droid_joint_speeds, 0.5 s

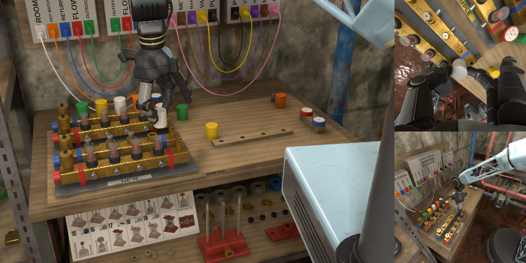R joints -64 54 -42 93 42 49 39, 661 415 155, 5 -3 -100, 83 -55 5, 28, tips 0 -28 175, 30 102 174, 0 23 177, -30 98 175. Torso joints 589. Camera -328 396 630, 88 -7 -48, -9 -100 -2

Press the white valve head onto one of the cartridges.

[-0.07, 0.17, -0.03, -0.32, 0.02, 0.17, 0.33, 0.91, 0.000, 0.000, 0.000, 0.000, 0.000, 0.000, 0.000, 0.000, 0.000, 0.000, 0.000, 0.000, -0.001]
